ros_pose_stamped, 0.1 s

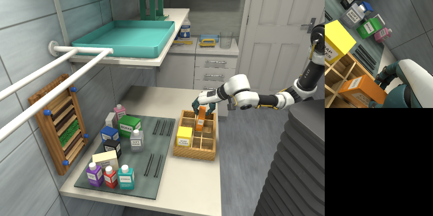R 347 -383 131, 4 -32 -95, 92 -35 15, 26, tips 15 27 124, 23 67 125, 6 68 125, -11 43 56, -22 42 51. Base. Camera 657 422 696, -13 -83 -54, -99 17 -2
pose: {position: {x: 0.3470, y: -0.3827, z: 0.1309}, orientation: {x: 0.818, y: 0.551, z: -0.076, w: 0.145}}
gripper: {position: 0.0258}
thumb: {thumb_x: 0.0147, thumb_y: 0.0267, thumb_z: 0.1238}
index: {index_x: 0.0235, index_y: 0.0673, index_z: 0.1250}
middle: {middle_x: 0.0061, middle_y: 0.0676, middle_z: 0.1249}
ring: {ring_x: -0.0105, ring_y: 0.0427, ring_z: 0.0556}
little: {little_x: -0.0221, little_y: 0.0420, little_z: 0.0505}
base: {forward: 0.0000, left: 0.0000, turn_left: 0.000}

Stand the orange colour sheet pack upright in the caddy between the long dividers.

pose: {position: {x: 0.3497, y: -0.3851, z: 0.1266}, orientation: {x: 0.819, y: 0.555, z: -0.082, w: 0.120}}
gripper: {position: 0.0109}
thumb: {thumb_x: 0.0153, thumb_y: 0.0416, thumb_z: 0.1198}
index: {index_x: 0.0226, index_y: 0.0587, index_z: 0.1229}
middle: {middle_x: 0.0056, middle_y: 0.0605, middle_z: 0.1219}
ring: {ring_x: -0.0108, ring_y: 0.0430, ring_z: 0.0553}
little: {little_x: -0.0216, little_y: 0.0420, little_z: 0.0504}
